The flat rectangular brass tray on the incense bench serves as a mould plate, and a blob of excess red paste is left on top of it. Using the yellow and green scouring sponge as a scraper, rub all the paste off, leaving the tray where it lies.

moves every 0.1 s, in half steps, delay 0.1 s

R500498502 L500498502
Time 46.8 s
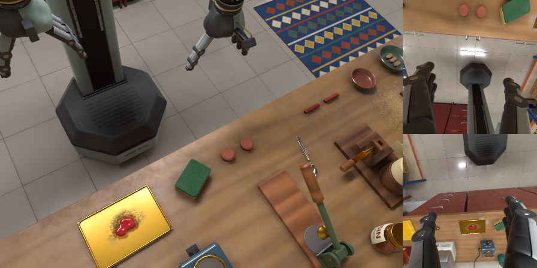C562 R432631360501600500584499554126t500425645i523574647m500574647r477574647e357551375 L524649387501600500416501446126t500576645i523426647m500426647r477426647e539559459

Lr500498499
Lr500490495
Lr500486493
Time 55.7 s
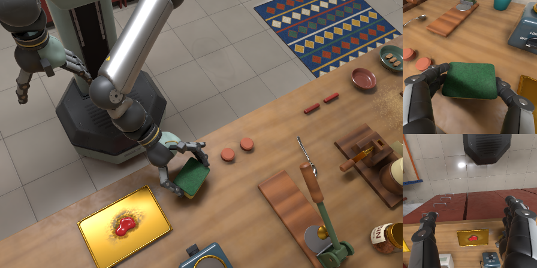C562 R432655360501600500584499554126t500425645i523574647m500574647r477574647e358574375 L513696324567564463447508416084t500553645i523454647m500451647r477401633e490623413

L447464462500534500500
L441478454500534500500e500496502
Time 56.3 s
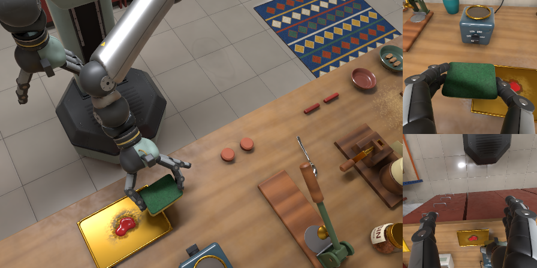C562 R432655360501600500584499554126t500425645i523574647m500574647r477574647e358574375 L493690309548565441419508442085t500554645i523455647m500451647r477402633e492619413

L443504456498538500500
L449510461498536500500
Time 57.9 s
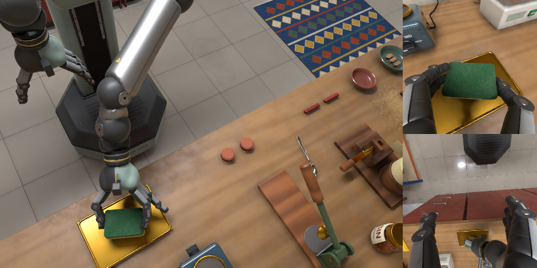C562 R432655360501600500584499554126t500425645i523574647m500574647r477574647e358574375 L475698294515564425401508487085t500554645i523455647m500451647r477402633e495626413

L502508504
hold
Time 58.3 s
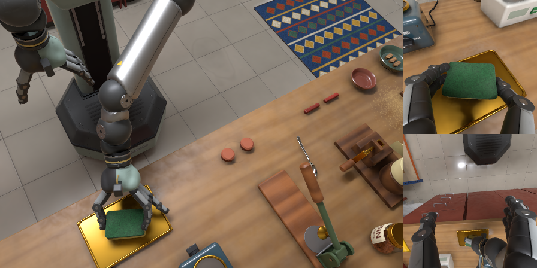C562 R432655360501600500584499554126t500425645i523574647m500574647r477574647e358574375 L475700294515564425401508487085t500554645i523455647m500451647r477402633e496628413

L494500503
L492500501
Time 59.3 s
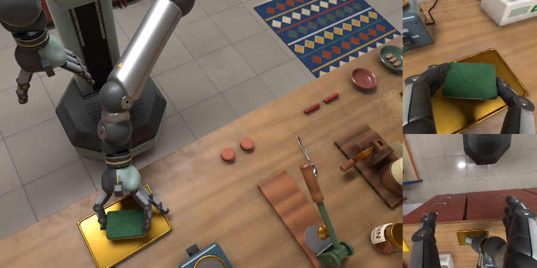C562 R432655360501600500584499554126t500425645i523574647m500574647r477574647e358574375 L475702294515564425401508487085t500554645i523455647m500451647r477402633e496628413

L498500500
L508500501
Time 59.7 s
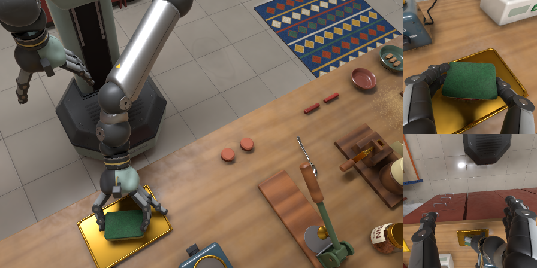C562 R432655360501600500584499554126t500425645i523574647m500574647r477574647e358574375 L475702294515564425401508487085t500554645i523455647m500451647r477402633e495629413

L503502506
L492502505
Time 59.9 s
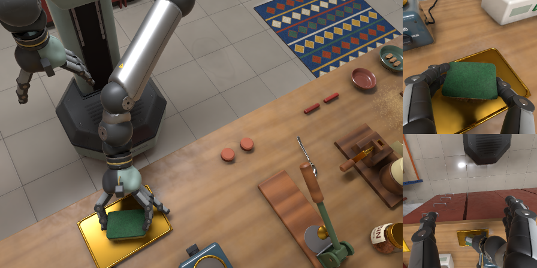C562 R432655360501600500584499554126t500425645i523574647m500574647r477574647e358574375 L476702294515564425401508487085t500554645i523455647m500451647r477402633e496629413

L486502502
L484500500m500503500
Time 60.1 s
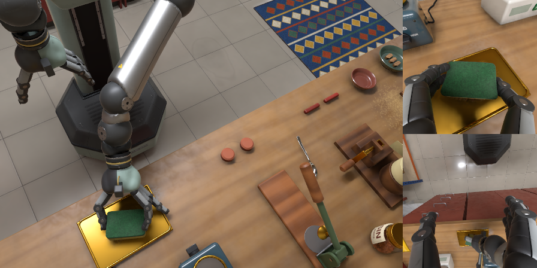C562 R432655360501600500584499554126t500425645i523574647m500574647r477574647e358574375 L475703294515564425401508487085t500554645i523454647m500451647r477402633e496629413

L496500498
L512498501
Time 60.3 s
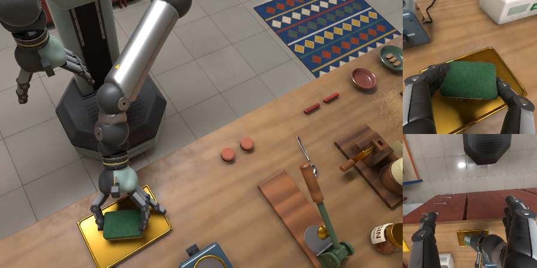C562 R432655360501600500584499554126t500425645i523574647m500574647r477574647e358574375 L473703294515564425401508487085t500553645i523454647m500451647r477402633e494630413

L523498505
L523498507
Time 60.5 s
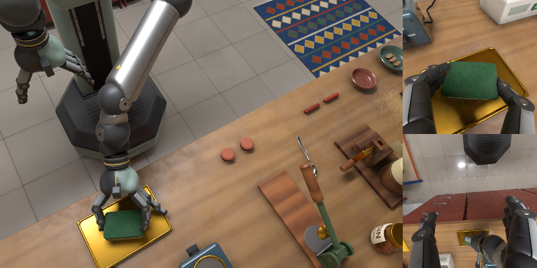C562 R431655360501600500584499553126t500425645i523574647m500574647r477574647e358574375 L475703294515564425401508488085t500554645i523454647m500451647r477402633e494630413

L505498508
L487498506
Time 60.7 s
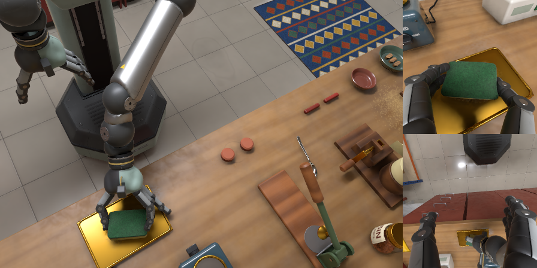C562 R432655360501600500584499553126t500425645i523574647m500574647r477574647e358574375 L477703294515564425401508487085t500554645i523454647m500451647r477402633e496629413

L476500501
L477500497
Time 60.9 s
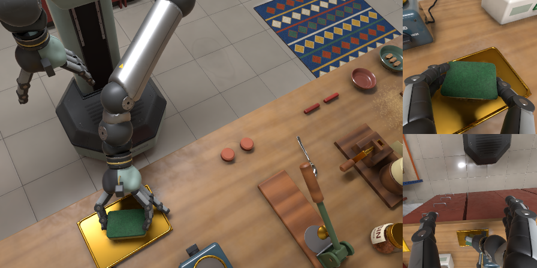C562 R432655360501600500584499554126t500425645i523574647m500574647r477574647e358574375 L475703295515564425401508487085t500554645i523454647m500451647r477402633e496629413

L496498498
L514496500
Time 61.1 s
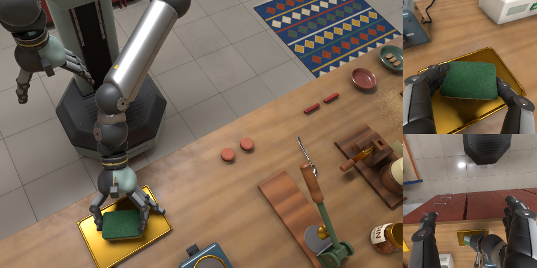C562 R432655360501600500584499554126t500425645i523574647m500574647r477574647e358574375 L473703294515564425401508487085t500553645i523454647m500451647r477402633e493630413

L518486500
L516478498
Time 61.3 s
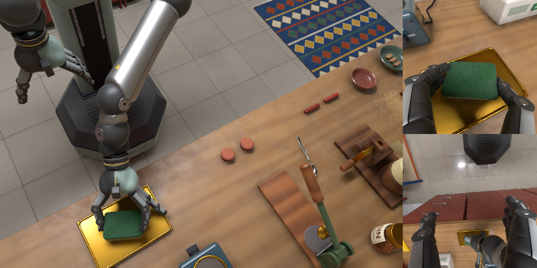C562 R432655360501600500584499553126t500425645i523574647m500574647r477574647e358574375 L475703294515564425401508488085t500554645i523454647m500451647r477402633e494630413

L519482492
L523494489
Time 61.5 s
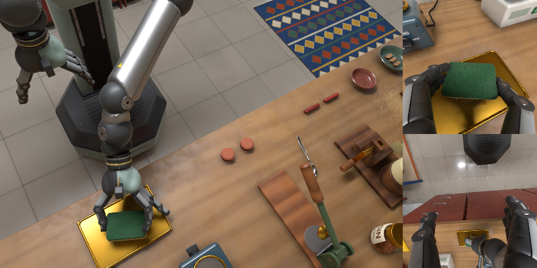C562 R432655360501600500584499554126t500425645i523574647m500574647r477574647e358574375 L476700293514564425401508488085t500554645i523454647m500451647r477402633e495628413

L515508494
L506514499
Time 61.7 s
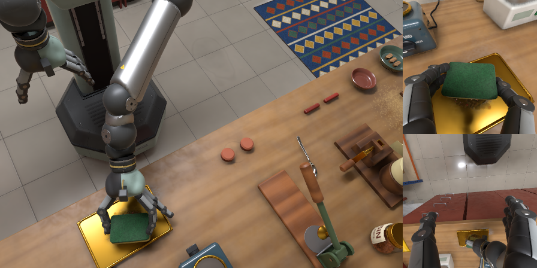C562 R432655360501600500584499554126t500425645i523574647m500574647r477574647e358574375 L479701291515564425401508487085t500554645i523455647m500451647r477402633e494629413

L499512506
L493502511
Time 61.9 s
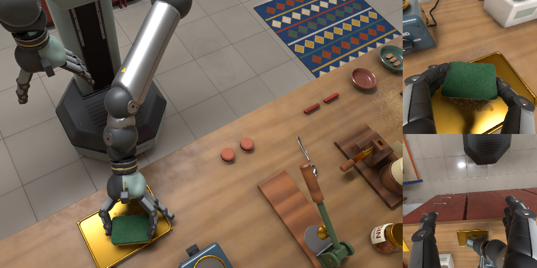C562 R432655360501600500584499554126t500425645i523574647m500574647r477574647e358574375 L479703291514564425401508488085t500554645i523454647m500451647r477402633e494631413

L489500513
L487498513
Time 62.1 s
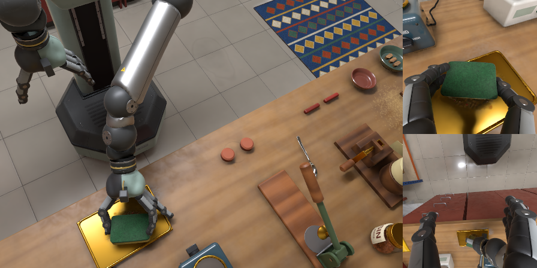C562 R432655360501600500584499554126t500425645i523574647m500574647r477574647e358574375 L478703292515564425401508487085t500554645i523454647m500451647r477402633e495630413

L487488512
L487478512
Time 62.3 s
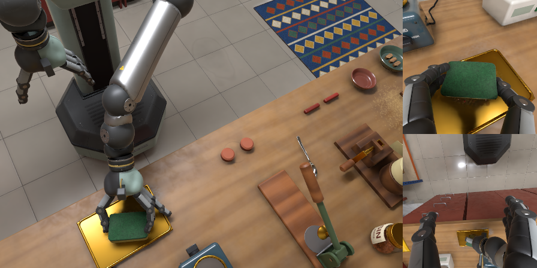C562 R432655360501600500584499554126t500425645i523574647m500574647r477574647e358574375 L476703293515564425401508487085t500554645i523454647m500451647r477402633e495630413

L480482516
L472494521e500500502
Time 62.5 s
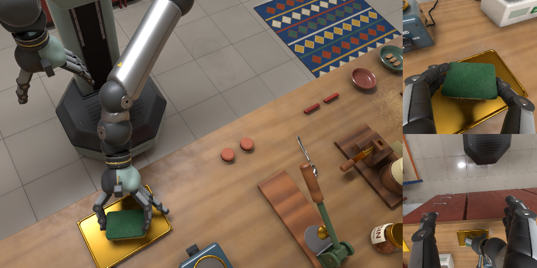C562 R432655360501600500584499554126t500425645i523574647m500574647r477574647e358574375 L475700294515564425401508487085t500554645i523455647m500451647r477402633e495628413

L480508516
L493516509
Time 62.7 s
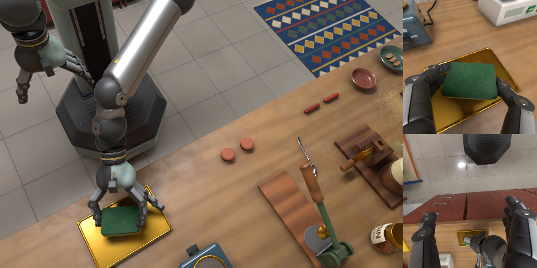C562 R432655360501600500584499553126t500425645i523574647m500574647r477574647e358574375 L471700296514564425401508488085t500554645i523455647m500451647r477402633e496627413

L502512502
L508504497
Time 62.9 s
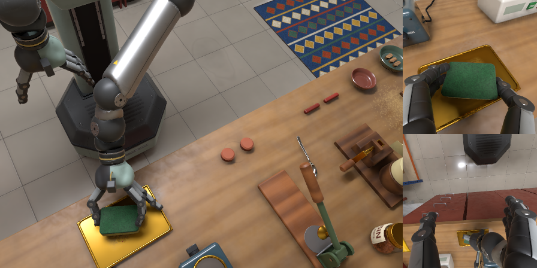C562 R432655360501600500584499554126t500425645i523574647m500574647r477574647e358574375 L471702297515564425401508487085t500554645i523455647m500451647r477402633e496628413

L512500497
L511498495
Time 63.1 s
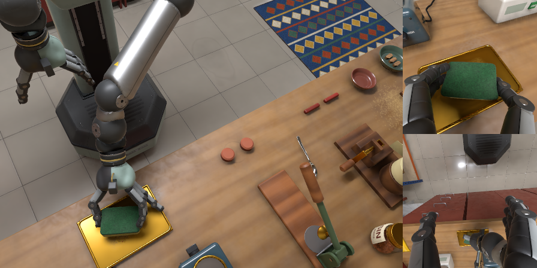C562 R432655360501600500584499554126t500425645i523574647m500574647r477574647e358574375 L472703296515564425401508487085t500554645i523455647m500451647r477402633e495629413

L507488493
L501480492
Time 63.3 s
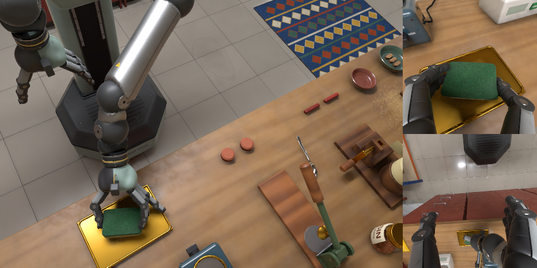C562 R432655360501600500584499554126t500425645i523574647m500574647r477574647e358574375 L473703295515564425401508487085t500554645i523455647m500451647r477402633e495629413

L492482485
L489492477
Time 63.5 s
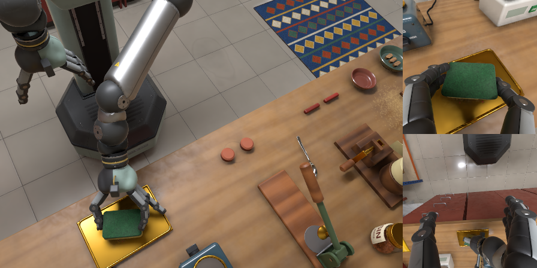C562 R432655360501600500584499554126t500425645i523574647m500574647r477574647e358574375 L473700293515564425401508487085t500554645i523455647m500451647r477402633e494629413

L492506485
L498512496
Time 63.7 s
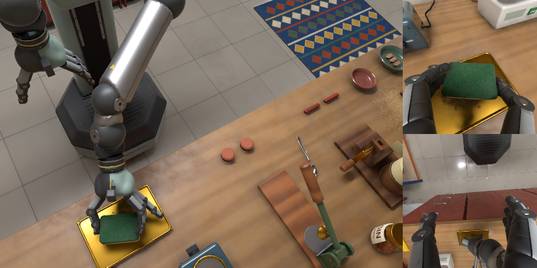C562 R432655360501600500584499554126t500425645i523574647m500574647r477574647e358574375 L472701291514565425401508488085t500554645i523455647m500451647r477402633e490630412

L505510506
L509504511
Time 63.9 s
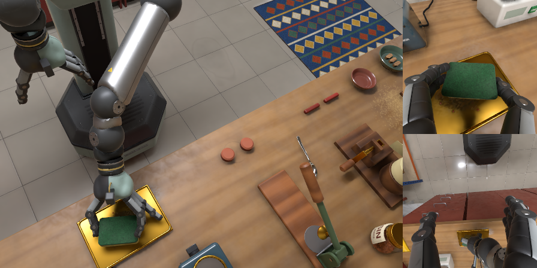C562 R432655360501600500584499554126t500425645i523574647m500574647r477574647e358574375 L471702290514565425401508488085t500554645i523455647m500451647r477402633e488632412

L512498517
L512496517
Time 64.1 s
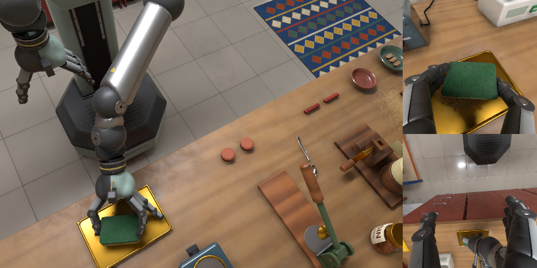C562 R432655360501600500584499554126t500425645i523574647m500574647r477574647e358574375 L473702291515564425401508487085t500554645i523455647m500451647r477402633e490632412

L510488515
L510480515
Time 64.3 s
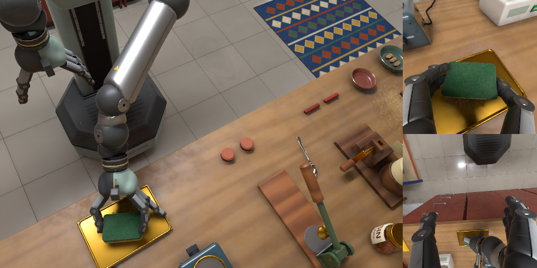C562 R432655360501600500584499554126t500425645i523574647m500574647r477574647e358574375 L474702293515564425401508487085t500554645i523455647m500451647r477402633e493631412

L519484524
L524494532
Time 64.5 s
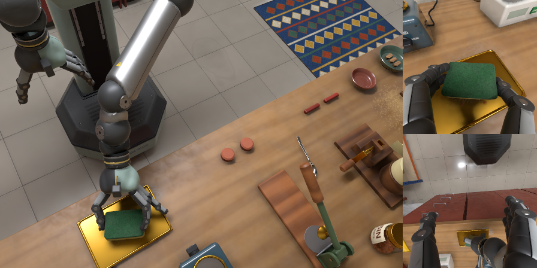C562 R432655360501600500584499554126t500425645i523574647m500574647r477574647e358574375 L475700294515564425401508487085t500554645i523455647m500451647r477402633e495629413

L519506524
L507514511
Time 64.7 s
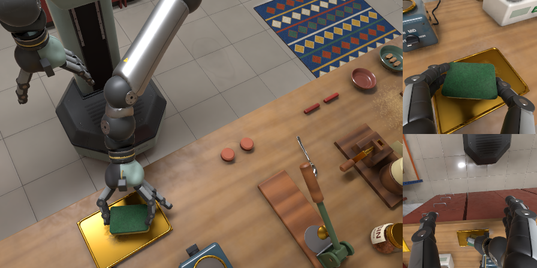C562 R432655360501600500584499554126t500425645i523574647m500574647r477574647e358574375 L478700298515564425401508487085t500554645i523455647m500451647r477402633e500626414

L498512502
L495502494
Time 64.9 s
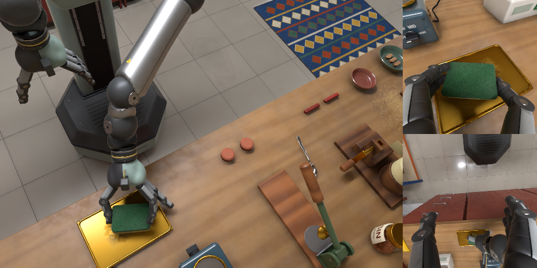C562 R432655360501600500584499554126t500425645i523574647m500574647r477574647e358574375 L478702298514564425401508487085t500554645i523455647m500451647r477402633e501627414

L491498491
L489498491
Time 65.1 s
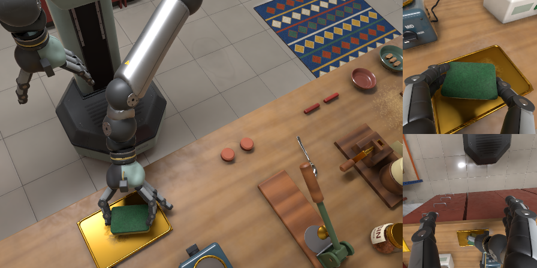C562 R432655360501600500584499554126t500425645i523574647m500574647r477574647e358574375 L477702297515564425401508487085t500554645i523455647m500451647r477402633e500628414

hold
L498500500
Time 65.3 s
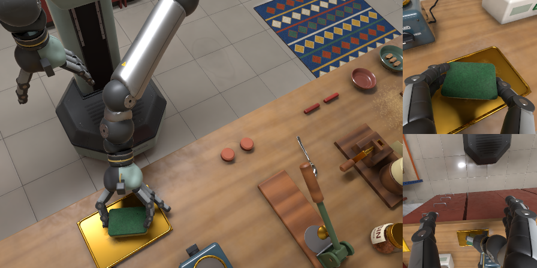C562 R432655360501600500584499554126t500425645i523574647m500574647r477574647e358574375 L476702296515564425401508487085t500554645i523455647m500451647r477402633e498628414

hold
hold
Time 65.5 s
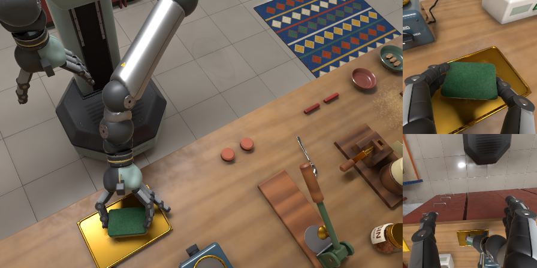C562 R432655360501600500584499554126t500425645i523574647m500574647r477574647e358574375 L476702296515564425401508487085t500554645i523455647m500451647r477402633e498629413

L500496504
L502486504
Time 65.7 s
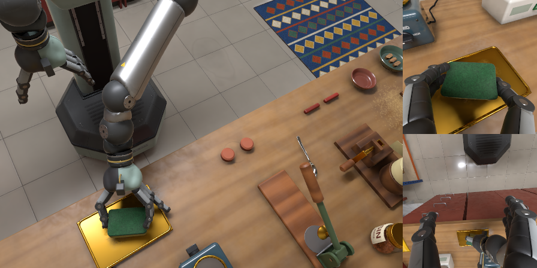C562 R432655360501600500584499554126t500425645i523574647m500574647r477574647e358574375 L476703296515564425401508487085t500554645i523455647m500451647r477402633e498629413

L505472506500498500500
L512458513500492500500
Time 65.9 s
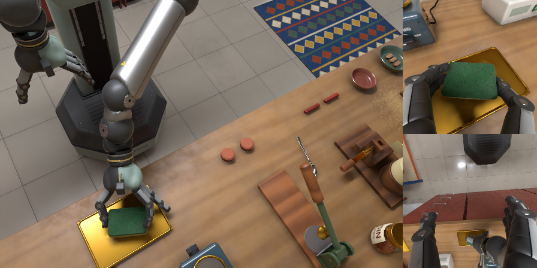C562 R432655360501600500584499554126t500425645i523574647m500574647r477574647e358574375 L476701296515564425401508487085t500554645i523455647m500451647r477402633e498628414

L520448520498486500500
L540454534500476500500
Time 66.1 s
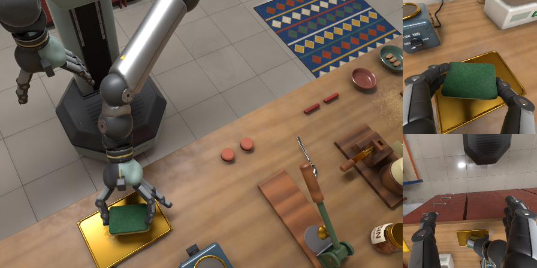C562 R432655360501600500584499554126t500425645i523574647m500574647r477574647e358574375 L478696297517564425402508484085t500554645i523455647m500451647r477402633e499625414

L556462546500468500500
L564478553500464500500
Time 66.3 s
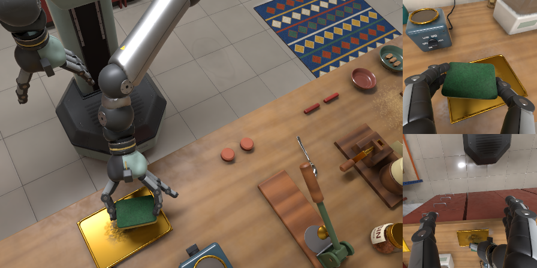C562 R432655360501600500584499554126t500425645i523574647m500574647r477574647e358574375 L483691301525564427404508474085t500554645i523455647m500451647r477402633e501621415

L569492557500462500500
L569498557502462500500
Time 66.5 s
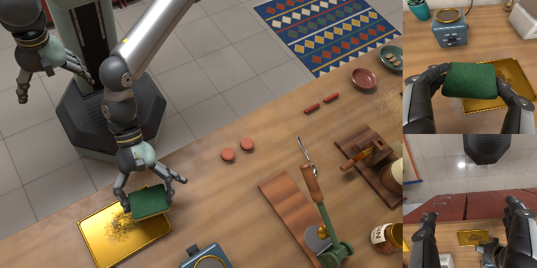C562 R432655360501600500584499554126t500425645i523574647m500574647r477574647e358574375 L490690307534564431408507461085t500554645i523455647m500451647r477402633e504619416

L569500557502460498500
L566504553500460498500
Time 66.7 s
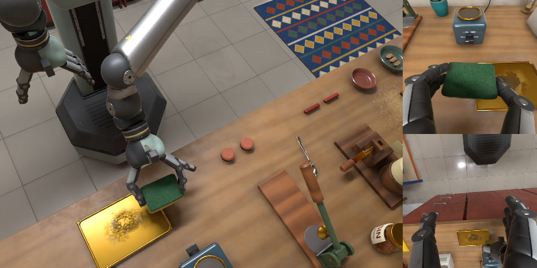C562 R432655360501600500584499554126t500425645i523574647m500574647r477574647e358574375 L498689313544564437415508448085t500554645i523455647m500451647r477402633e506619417

L560510550500462500500
L553520544502460500500
